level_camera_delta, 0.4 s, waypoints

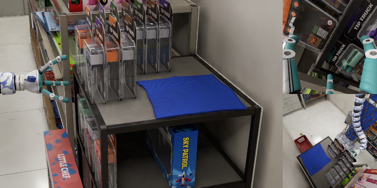R -272 641 1524, 99 -1 15, 0 100 0, 142, tips 0 -89 143, 77 44 143, -77 45 143. Camera 1472, 0 41 91, 100 -1 0

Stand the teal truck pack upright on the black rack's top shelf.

R500605500t500500500i500500500m500500500
